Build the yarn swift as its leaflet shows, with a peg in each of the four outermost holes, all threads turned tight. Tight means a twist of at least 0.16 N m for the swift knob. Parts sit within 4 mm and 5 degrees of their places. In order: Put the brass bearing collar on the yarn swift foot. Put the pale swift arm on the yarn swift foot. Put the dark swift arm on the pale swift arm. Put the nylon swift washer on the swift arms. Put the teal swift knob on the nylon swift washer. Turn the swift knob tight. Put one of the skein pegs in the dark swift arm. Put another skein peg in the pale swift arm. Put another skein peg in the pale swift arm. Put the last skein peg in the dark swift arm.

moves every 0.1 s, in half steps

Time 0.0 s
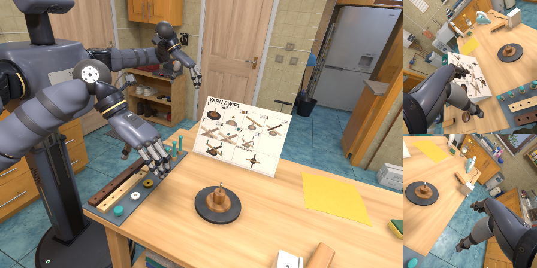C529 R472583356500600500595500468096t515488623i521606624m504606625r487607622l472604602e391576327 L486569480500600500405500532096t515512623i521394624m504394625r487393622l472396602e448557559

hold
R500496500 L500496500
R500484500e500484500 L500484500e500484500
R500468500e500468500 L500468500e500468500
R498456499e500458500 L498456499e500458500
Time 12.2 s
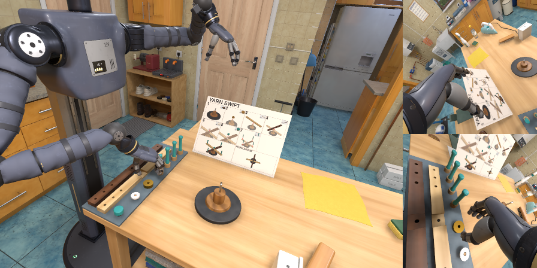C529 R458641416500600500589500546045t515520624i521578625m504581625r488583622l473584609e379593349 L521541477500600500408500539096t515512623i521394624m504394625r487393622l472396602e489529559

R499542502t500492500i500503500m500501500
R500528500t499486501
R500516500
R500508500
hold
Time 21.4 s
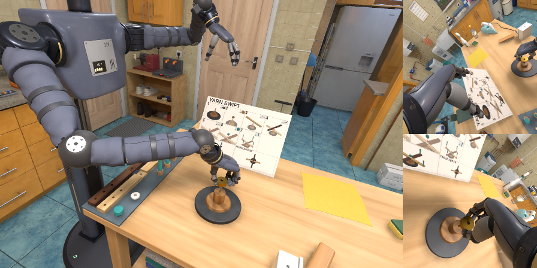C529 R529629398501600501589499547032t515523624i521571626m504569625r488563622l472565609e432579361 L521541477500600500408500539096t515512623i521394624m504394625r487393622l472396602e489529559

R500520500
R500522500
R500524500
R498524499
R498522499
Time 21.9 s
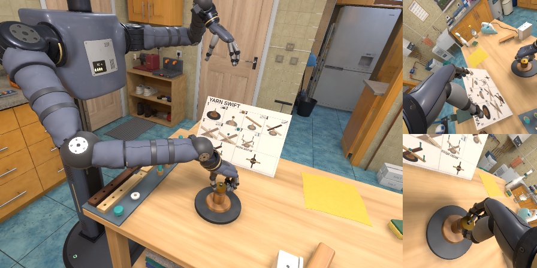C529 R529636398501600501589499547032t515523624i521571626m504569625r488563622l472565609e432581363 L522541477500600500408500539096t515512623i521394624m504394625r487393622l472396602e489529559

R500522500
R500522500
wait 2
R500498500
hold
R500500500t500513497i500491498m501496499
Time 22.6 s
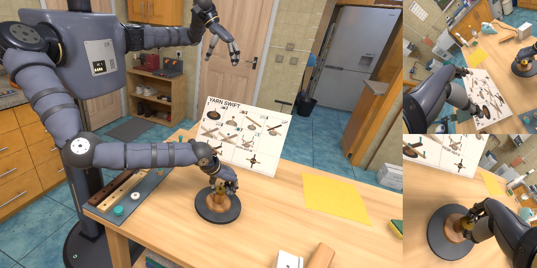C529 R529640398501600501589499546032t515523624i521571626m504569625r488563622l472565609e432583364 L521541477500600500408500539096t515512623i521394624m504394625r487393622l472396602e489529559

Rt500504499i500497499m500499499
Rt500499500i500501500m500501500r500501500l500501500
Rt500498500i500502500m500502500r500503500l500503500
Rt500497500i500503500m500503500r500504500l500504500
Rt500496500i500504500m500504500r500505500l500505500
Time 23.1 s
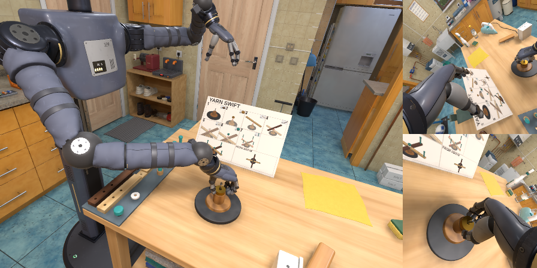C529 R529640398501600501589499546038t514520624i521574626m504572625r488566622l472569609e432583364 L521541477500600500408500539096t515512623i521394624m504394625r487393622l472396602e489529559

R498500499t500492500i500508500m500509500r500512500l501513500
Rr500512500
Rt501496500i500504500r500511500l500509500
Rl500505500
hold
Rl500501500
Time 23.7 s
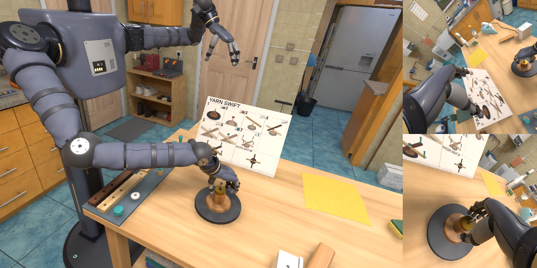C529 R529640398501600501589499546053t515513624i521581626m504580625r488581622l473583609e431583364 L521541477500600500408500539096t515512623i521394624m504394625r487393622l472396602e489529559

hold
hold
R500488500
R500474500
R500454500e503482482
R498444499t500505500i500496500m500496500r500496500l500497500e503478478
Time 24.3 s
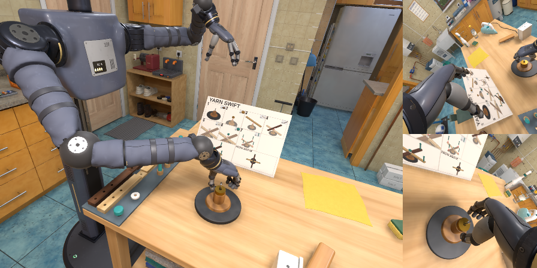C529 R528634398501600501589499546053t515513624i521581626m504580625r488581622l473583609e432581362 L521541477500600500408500539096t515512623i521394624m504394625r487393622l472396602e489529559

R492452504501502498500i500495500m500495500r500495500l500496500
R481470509501506498500t500501500i500499500m500499500l500496500
R457484518501514498500t500505499i500497499m500499499
R435494528501522498500t500502500m500499500
R416504534503528499500t500506500i499495500m500497500
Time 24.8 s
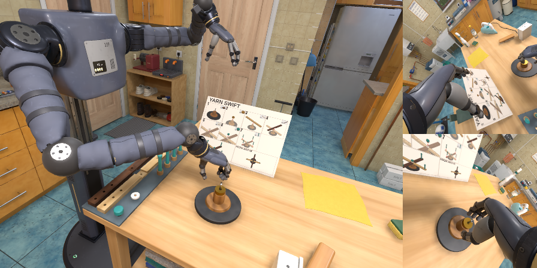C529 R520627402503600500593497537042t515519624i521576625m504577625r488576622l473578609e424583356 L522542477500600500408500539096t515512623i521394624m504394625r487393622l472396602e489529559

R408512534502530501500t500510499i499493500m500496500
R404520531499530502500t499499500i500501500m500499500
R405526529499532502500m500501500
R406530527501532504500
R406530525501532504500i500501500
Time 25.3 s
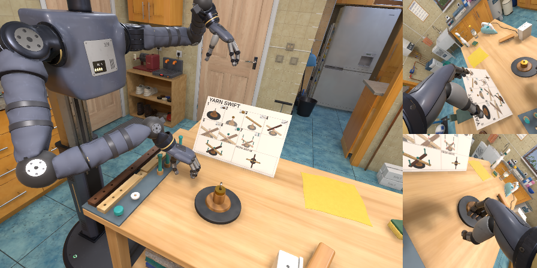C529 R492633410503600500600497505041t515519624i521576625m504575625r488576622l473578609e406594357 L521541477500600500408500539096t515512623i521394624m504394625r487393622l472396602e489529559

R404530524499532504500
R404532526499530502500e436532524
R404532526499528502500e436528524
R406532527499528502500e434526530
R406532527499528504500
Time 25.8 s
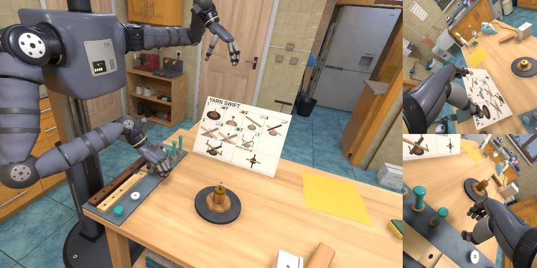C529 R466641417502600500597498477042t514519624i521575625m504576625r488576622l473578609e387603363 L521541477500600500408500539096t515512623i521394624m504394625r487393622l472396602e489529558

R406530525501526504500
R413528523501522503500
R424526520499516502500
R445520514499510502500e465502512
R465512510499506502500e480500504
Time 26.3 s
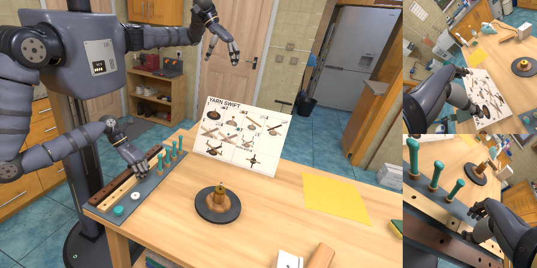C529 R446647422500600500592500462042t514519624i521575625m504576625r488576622l473578609e370606370 L521541477500600500408500539096t515512623i521394624m504394625r487393622l472396602e489529558

R486506504
hold
R500500500500500500500
hold
hold
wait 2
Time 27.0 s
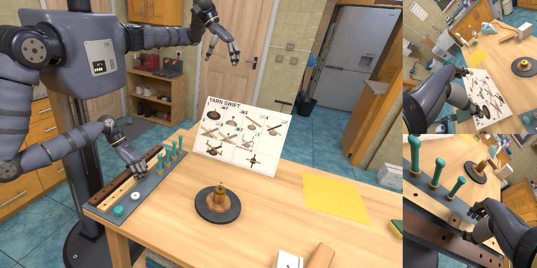C529 R445647423500600500592500461042t514519624i521575625m504576625r488576622l473578609e369606370 L521541477500600500408500539096t515512623i521394624m504394625r487393622l472396602e489529559

R502510501t501502500i500499500r500498500l500498500
R503522499t501508499i500496500m500498500
R501522498500502500500t501503500i500499500m500499500
R498516499t501508499i500496500m500497500
R499512502t500497501i500501500m500499500
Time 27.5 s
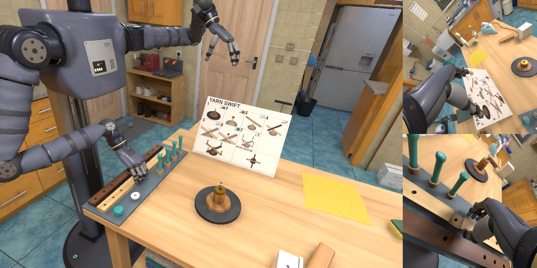C529 R445652422500600500592500460035t515524624i521573625m504574625r488574622l473576609e369606371 L521541477500600500408500539096t515512623i521394624m504394625r487393622l472396602e489529559

R499508502t500493500i500504500m500503500r500503500l500503500
R501506498t500490501
R503506499t500492500
R500504500t500495500
R495502503
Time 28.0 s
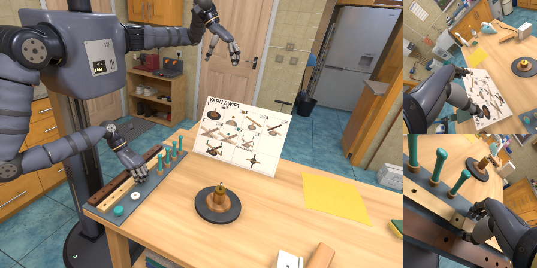C529 R445653422500600500592500460046t515516624i521577625m504577625r488577622l473579609e369606371 L522541477500600500408500539096t515512623i521394624m504394625r487393622l472396602e489529559

R493502502
R493502502
Rt500498501
R500500500t500499501r500499500l500499500
R503496499t500505500i500498500m500499500
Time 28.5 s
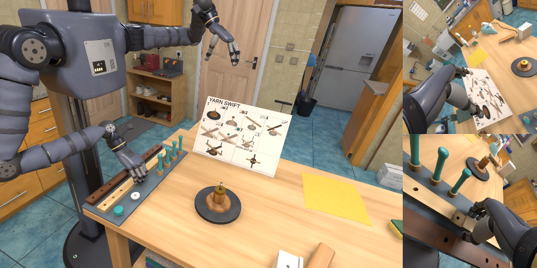C529 R444653423500600500592500460046t515516625i521577625m504577625r488577622l473579609e368606371 L521541477500600500408500539096t515512623i521394624m504394625r487393622l472396602e489529559

R503494499t500512498i500494499m500497499
R500492500t501518497i500491499m501495499
R500492500t500498500i500501500m500499500
Rt500493501m500501501
Rt499489501i500505501
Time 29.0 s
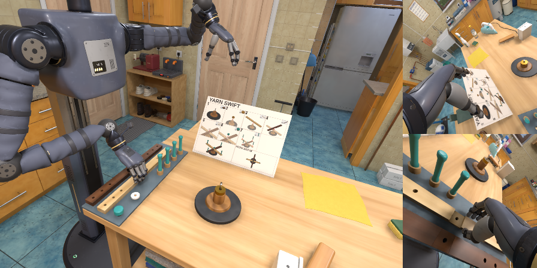C529 R444652423500600500592500460037t515522624i521574625m504574625r488576622l472578609e368606371 L521541477500600500408500539096t515512623i521394624m504394625r487393622l472396602e489529559

Rt500495501i500502501
Rt500499500
Ri500499500
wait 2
R503504499
R503508499500498500500
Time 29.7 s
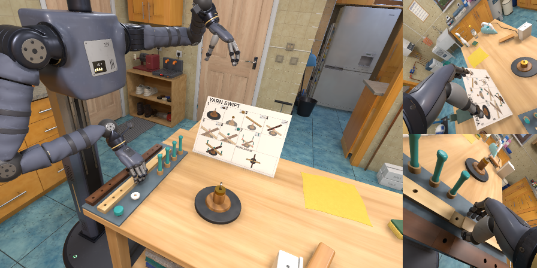C529 R445652423500600500592500460042t515518624i521575626m504575625r488576622l472578609e368606371 L521541477500600500408500539096t515512623i521394624m504394625r487393622l472396602e489529559

R502510501
R500512500t500504500i500495500m500496500r500495500l500497500
Rt500505500i500494500m500495500l500496500
R498504499i500494500m500495500r500495500l500496500
Rt500501500i500494500m500495500r500495500l500496500
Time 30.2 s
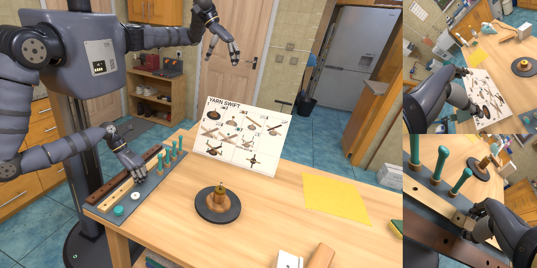C529 R445654423500600500592500461034t515521624i521570626m504571625r488571622l472575609e368606371 L521541477500600500408500539096t515512623i521394624m504394625r487393622l472396602e489529559

Rt500499500i500499500m500495500r500495500l500496500
Rt500506499i500496499m500499499r500494500l500492500
Rt501518496i500492497m500498498
Rt502529492i499487496m500496498r500497499
Rt503530491i499486496m500494498r500495498
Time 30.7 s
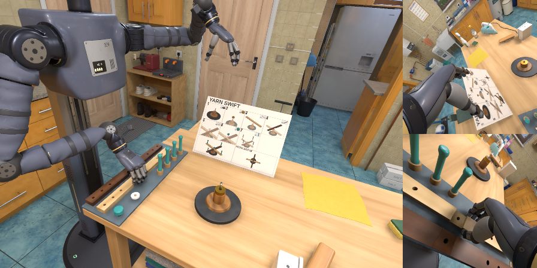C529 R445654423500600500592500461031t515522624i521568625m504569625r487568622l472566609e368606371 L521541477500600500408500539096t515512623i521394624m504394625r487393622l472396602e489529559

Ri499485496m500493498
Rl500499500
R503498499r501495499
R500488500t502528491m501493498
R500472500e508500496
R502450501504500508500e520502496
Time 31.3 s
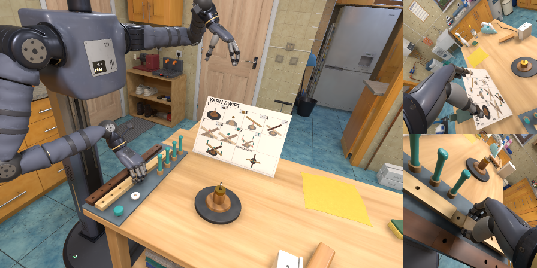C529 R445652422500600500592500461030t516523624i520569625m504569625r488568622l472565609e369606370 L521541477500600500408500539096t515512623i521394624m504394625r487393622l472396602e489529558

R504430499507500517500e530504503
R512412502507500517500e544510514
R518402503506500514500e560512521
R530402503e574512525
R546410500500502500500e581508530
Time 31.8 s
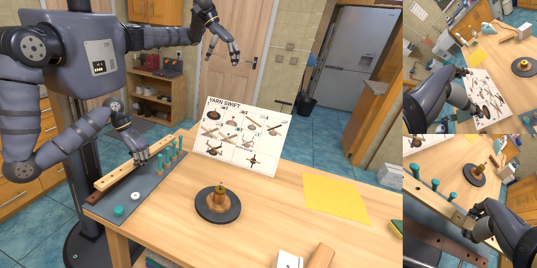C529 R448629423488599505591513461030t516524624i520569625m504569625r488568622l472565609e382608374 L521541477500600500408500539096t515512623i521394624m504394625r487393622l472396602e489529558

R566430491497514495500e582506534
R583454484498526493500e578502537
R592476481498534493500e573498535
R593490479498536493500e565494533
R593500477498536493500t500527491i500483495e559492531
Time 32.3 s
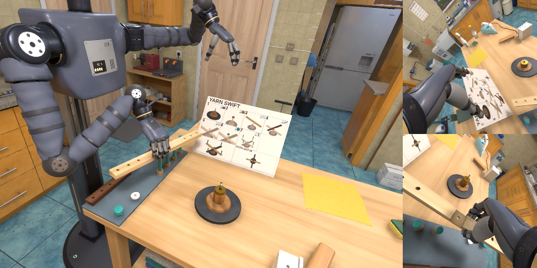C529 R468618420494600505582508443030t516524624i520569625m504569625r488568622l472565609e402608383 L521541477500600500408500539096t515512623i521394624m504394625r487393622l472396602e489529559

R591504476498536493500e557490531
R593506477498536493500e557486533
R596510476498536493500e559482533
R598512474498536493500e564474529
R600512477498534493500e575460509
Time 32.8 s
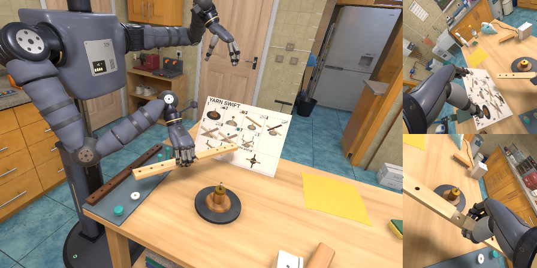C529 R497621413501600504556503417030t516523624i521569625m504569625r488568622l472565609e419604392 L521541477500600500408500539096t515512623i521394624m504394625r487393622l472396602e489529559

R595510477497530495500e581448490
R584510478497524495500e575442482
R560506483497516495500e553452483
R535502488499510496500e534466485
R514500494t499527491r500495498e516484490
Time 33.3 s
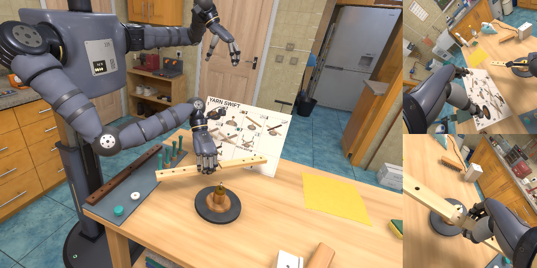C529 R516623408504600502539500408030t516524624i521569625m504569625r488568622l472565609e436591390 L522542477500600500408500539096t515512623i521394624m504394625r487393622l472396602e489529559

hold
R500500500
hold
hold
hold
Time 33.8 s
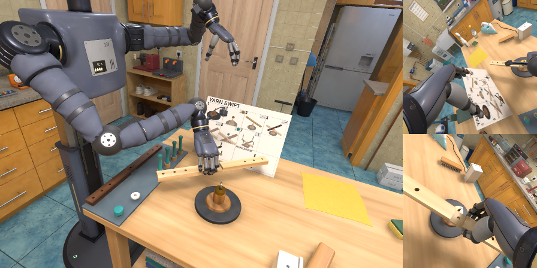C529 R517623408505600502538500408030t516523624i521569625m504569625r488568621l472565609e437590389 L522541477500600500408500539096t515512623i521394624m504394625r487393622l472396602e489529559

hold
hold
hold
R506500481e504492480
R514500462500498500500e507482464
R517502453e503484463
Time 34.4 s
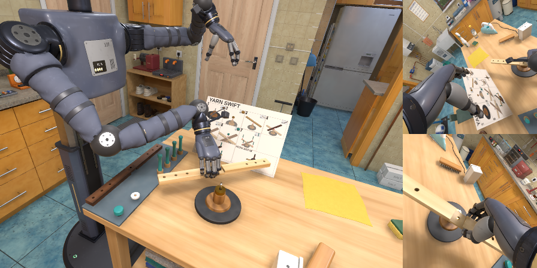C529 R519623403505600502539500408030t515523624i521569625m504569625r488568621l472565609e437588385 L522541477500600500408500539096t515512623i521394624m504394625r487393622l472396602e489529559

R516506455501496498500
R511508464
R508508473501498498500
R505508485
R502508492
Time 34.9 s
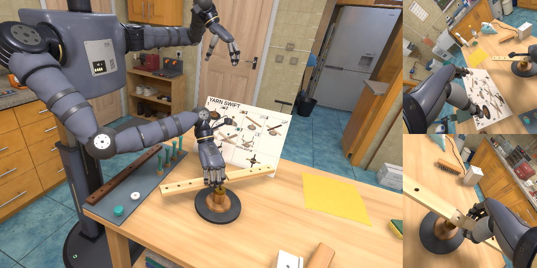C529 R522626395506600503541500409030t515523624i521569625m504569625r488568621l472565609e437587381 L521541477500600500408500539096t515512623i521394624m504394625r487393622l472396602e489529558

R501506498
hold
hold
R498498499
Rt499527491i500484495m500494498r500496499
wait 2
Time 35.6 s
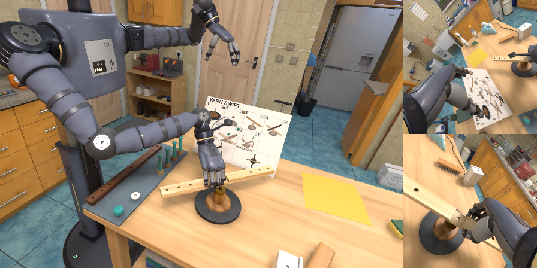C529 R522627395506600502541500409030t515523624i521569625m504569625r487568622l472565609e436588381 L521541477500600500408500539096t515512623i521394624m504394625r487393622l472396602e489529558

R500500500
R499502502
R499506502
R499508502
R500510500
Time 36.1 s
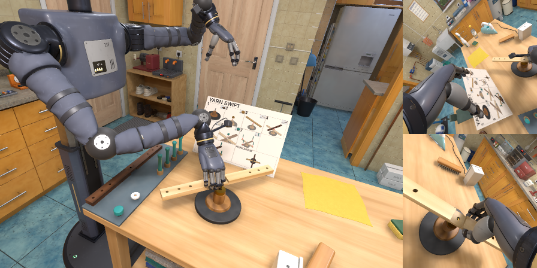C529 R522628395506600502541500409030t514523624i522569625m504569625r487569622l472565609e436588381 L522541477500600500408500539096t515512623i521394624m504394625r487393622l472396602e489529558

R500510500
R500508500
R500504500
R500502500
R498502499
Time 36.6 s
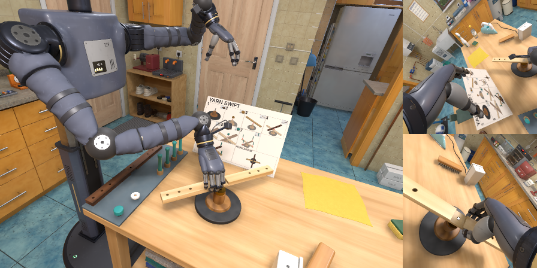C529 R522630395506600502541500409030t514523624i522568625m504569625r487569622l472565609e436588382 L521541477500600500408500539096t515512623i521394624m504394625r487393622l472396602e489529558

hold
R500502500
Rt501527492m500494499r501495498
hold
hold
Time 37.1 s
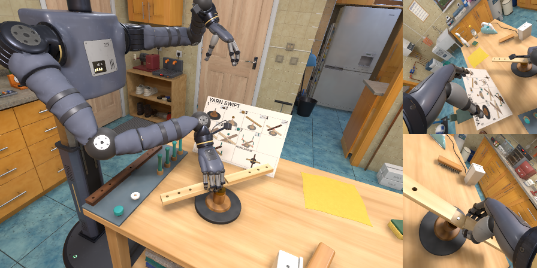C529 R522630395506600502541500409030t514523624i522568625m504569625r488569621l472565609e436589382 L521541477500600500408500539096t515512623i521394624m504394625r487393622l472396602e489529558

R500498500
R500496500t502528491i499485496r500496499
hold
R501498498
hold
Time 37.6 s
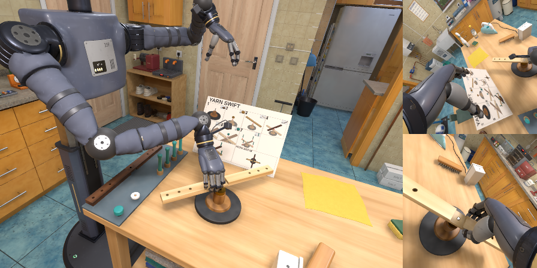C529 R522630395506600502541500409031t514523624i521568625m504569625r488569621l472565609e436588381 L521541477500600500408500539096t515512623i521394624m504394625r487393622l472396602e489529559

R501500496
R501500498
R500500500
hold
R499500502
hold
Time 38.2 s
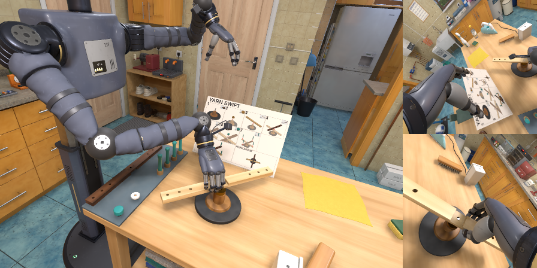C529 R522631395506600502541500409030t514523624i521569626m504569625r488569621l472565609e436588382 L521541477500600500408500539096t515512623i521394624m504394625r487393622l472396602e489529559

hold
hold
Rt503527491i499484495
hold
hold
R498508499
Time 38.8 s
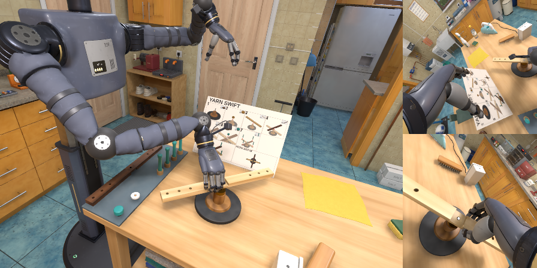C529 R522631395506600502541500409030t515524624i521569626m504569625r488569621l472565609e436588382 L521541477500600500408500539096t515512623i521394624m504394625r487393622l472396602e489529558

R498516499
R500522500
R500520500
R500514500
hold
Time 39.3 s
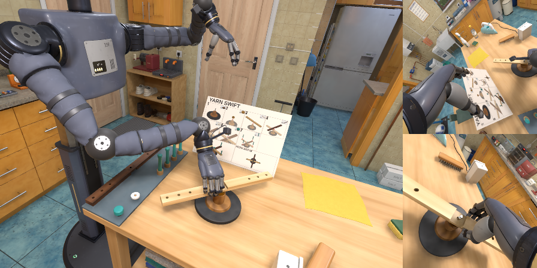C529 R522635395506600502541500409030t515524624i521569626m504569625r488569621l472565609e435590383 L521541477500600500408500539096t515512623i521394624m504394625r487393622l472396602e489529558

hold
hold
R500500500t501514497i500492498m500497499r500498500
Rt499500500i500499500m500499500r500499500
Rt500499500i500502500m500502500r500502500l500502500
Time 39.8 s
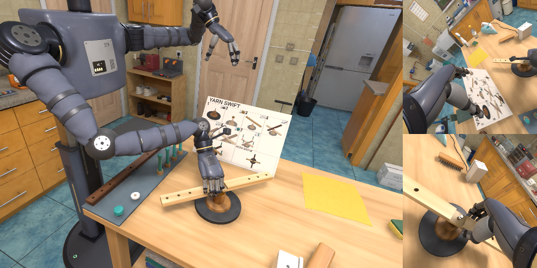C529 R522636395506600502541500409033t515522624i521569626m503569625r488569621l472565609e435590383 L521541477500600500408500539096t515512623i521394624m504394625r487393622l472396602e489529558

Rt500498500i500503500m500503500r500503500l500503500
Rt500497500i500504500m500504500r500505500l500505500
R498500499t500493500i500507500m500507500r500508500l500512500
Ri500507500m500507500r500507500l500513500
Rt500496500
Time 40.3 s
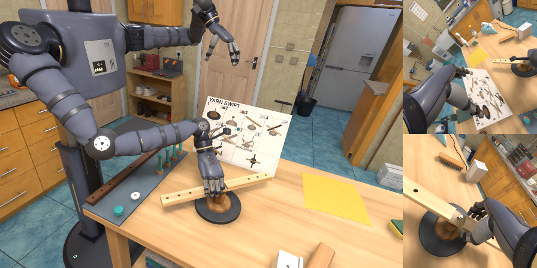C529 R522636395506600502541500409048t515515624i521578626m503578625r488578621l472579610e435590383 L521541477500600500408500539096t515512623i521394624m504394625r487393622l472396602e489529558

Rt500499500i500502500
hold
Rm501500500
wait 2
R500488500
R500474500m500501500r500501500l500501500
R500464500500498500500
